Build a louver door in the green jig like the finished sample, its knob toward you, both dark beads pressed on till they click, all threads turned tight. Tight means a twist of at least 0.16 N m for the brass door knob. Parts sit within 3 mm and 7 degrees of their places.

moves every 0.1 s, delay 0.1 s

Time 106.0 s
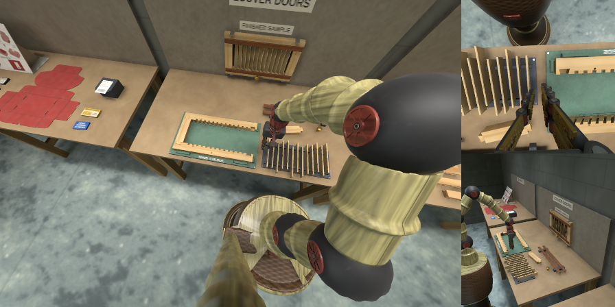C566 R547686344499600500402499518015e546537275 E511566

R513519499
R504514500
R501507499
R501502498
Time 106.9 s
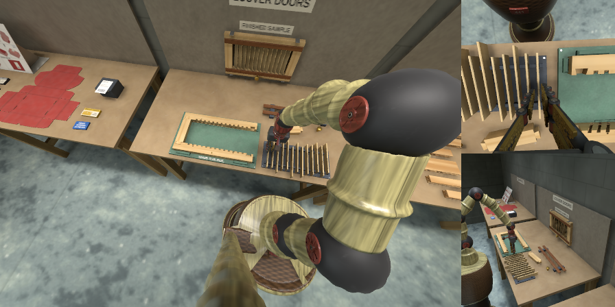C566 R552694344500600500402500518015e549541281 E511566

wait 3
R500500499
R500503499
R501509499
R501513499
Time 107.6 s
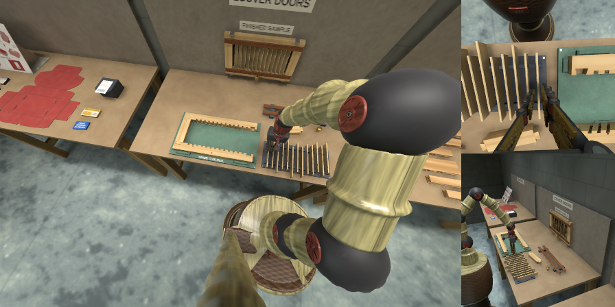C566 R552695344500600500402500518015e549541282 E511566

R500514499
R500513499500500500485
R501509498
R501504499
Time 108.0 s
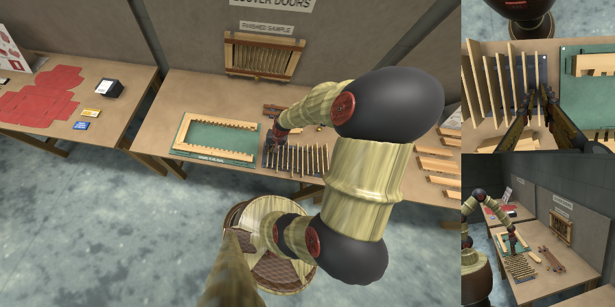C566 R552701344500600500402500518015e549544287 E511566

R501500499
hold
hold
hold
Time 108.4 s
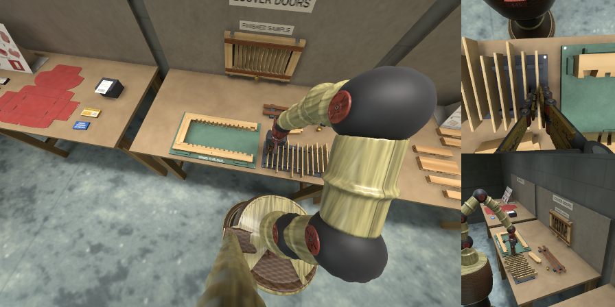C566 R552703344500600500402500518006e549545288 E511566

R501495499
R501490499
R500479499
R497469499
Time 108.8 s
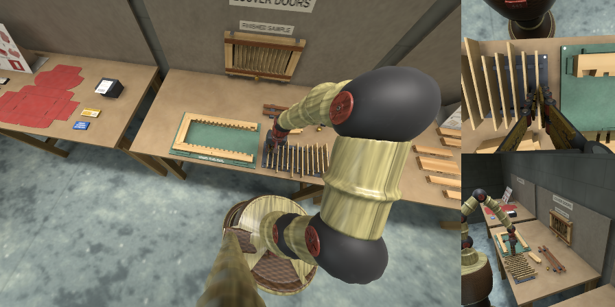C566 R552701344500600500402500518005e549544286 E511566

R484467503501500504500
R469473509502500508500
R457485514502500510500
R450495516502500512500
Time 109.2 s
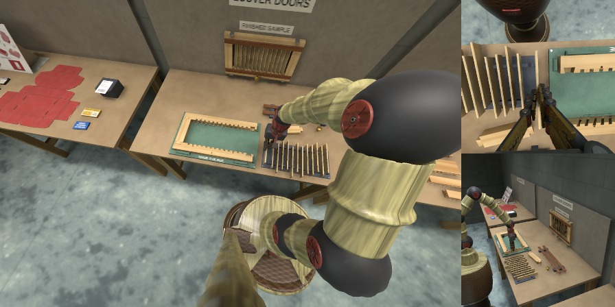C566 R545689346495600502402495518005e547539278 E511566

R448500517503500513500
R448499517504500514500
R447498516504500514500
R447498515504500514500
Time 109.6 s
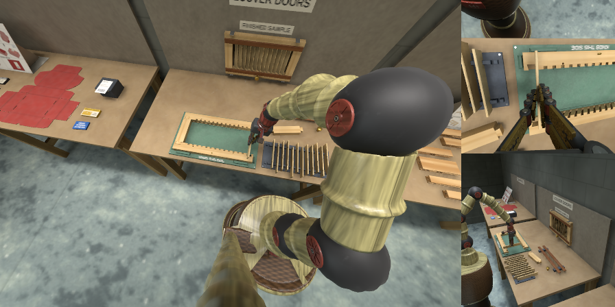C566 R523688353479598505404479518005e543541281 E511566

R447499516504500514500
R448499516504500514500
R448499516503501514500
R448498516503501514500
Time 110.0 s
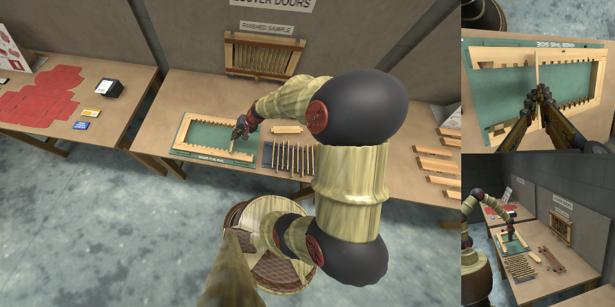C566 R500688360462592510410461516005e539545286 E511566

R448498516504500514500
R448498516504500514500
R448498516504501513500
R449498515504501513500
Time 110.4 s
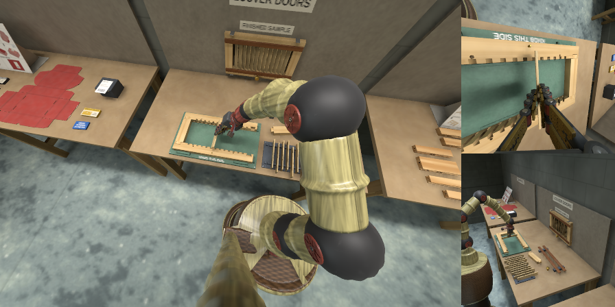C566 R477688368445583513419444515005e533552291 E511566

R453502513504500512500
R459505512503500510500
R469509508502501506500
R478511504501501503500
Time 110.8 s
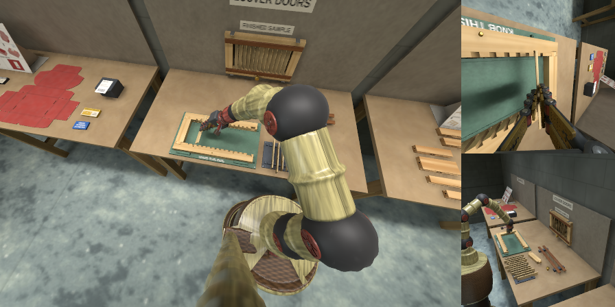C566 R456689374433573517428431513005e527561297 E511566

R488509501
R495504500501500501500
R499501499
hold
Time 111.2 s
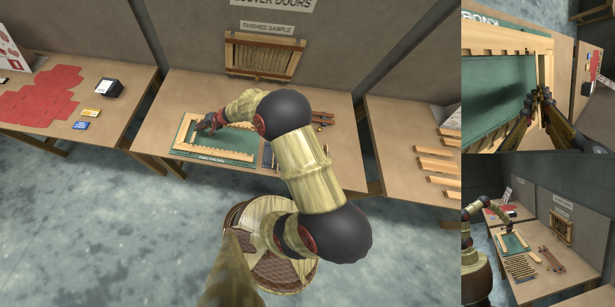C566 R450693376432571518430429512005e524565299 E511566

hold
hold
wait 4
R501500498
R498503499
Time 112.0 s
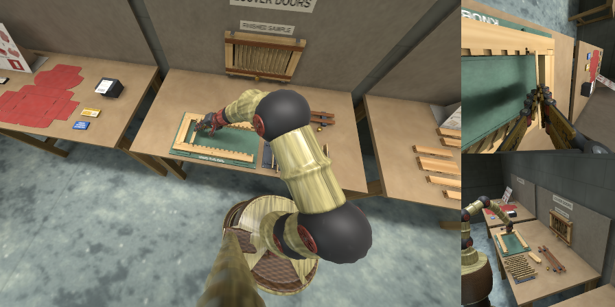C566 R449694376431571518430429512005e524566299 E511566

R496505499499500500500
R495504499
R494503499
R495503498
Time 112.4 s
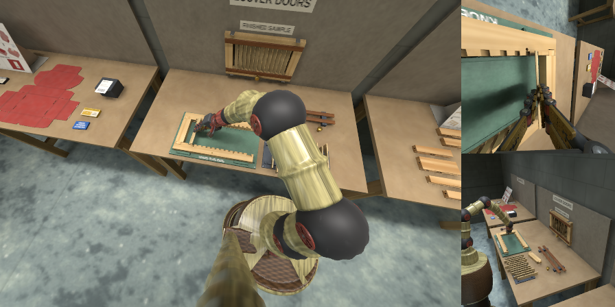C566 R448696375432571517430429513005e522567300 E511566

R495504498
R493506500500499501500
R491509502499499501500
R491509503498498501500
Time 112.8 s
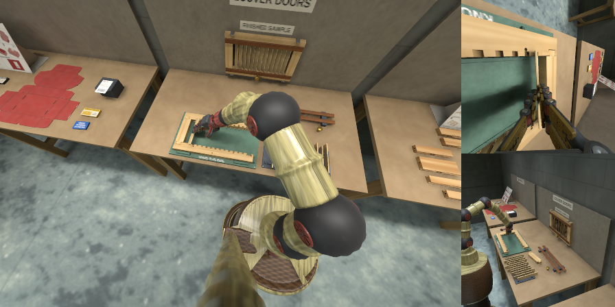C566 R445699376431571517430429513005e520570302 E511566

R492508502498497501500
R495504501
R498501499
R500498499
